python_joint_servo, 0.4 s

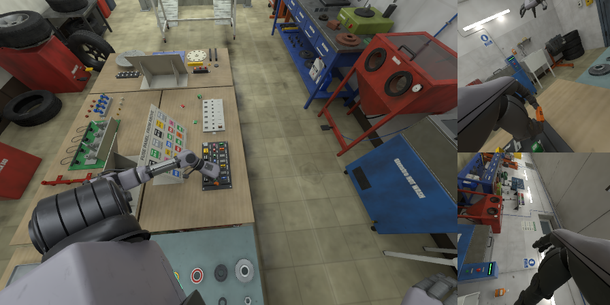R joints -11 52 135 154 46 -163, 509 -376 1270, 72 -62 -30, 67 53 52, 96, tips 15 -12 123, 26 105 124, 5 106 125, -16 106 122, -40 102 103. L joints -23 39 105 88 -52 -65, 319 303 945, 7 -29 -96, -58 77 -27, 13, tips 14 -28 124, 22 -66 126, 5 -45 63, -12 -43 56, -28 -40 51. Torso joints 667. Base. Camera 201 51 1763, 31 38 -87, 78 -63 0
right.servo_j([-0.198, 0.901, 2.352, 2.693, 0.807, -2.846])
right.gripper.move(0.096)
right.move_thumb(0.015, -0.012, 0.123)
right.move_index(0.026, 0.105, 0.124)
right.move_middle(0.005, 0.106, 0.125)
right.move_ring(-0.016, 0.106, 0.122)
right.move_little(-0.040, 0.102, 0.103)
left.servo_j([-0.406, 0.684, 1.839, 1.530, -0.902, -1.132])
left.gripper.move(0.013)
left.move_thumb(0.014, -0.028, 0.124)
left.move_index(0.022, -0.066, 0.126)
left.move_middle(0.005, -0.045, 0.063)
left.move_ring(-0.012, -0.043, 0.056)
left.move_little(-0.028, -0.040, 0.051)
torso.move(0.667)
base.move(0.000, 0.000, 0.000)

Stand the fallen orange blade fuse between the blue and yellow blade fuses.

right.servo_j([-0.198, 0.902, 2.352, 2.694, 0.807, -2.845])
left.servo_j([-0.250, 0.691, 1.721, 1.529, -1.066, -0.820])
left.gripper.move(0.000)
left.move_thumb(0.017, -0.041, 0.121)
left.move_index(0.021, -0.054, 0.123)
left.move_little(-0.027, -0.040, 0.052)
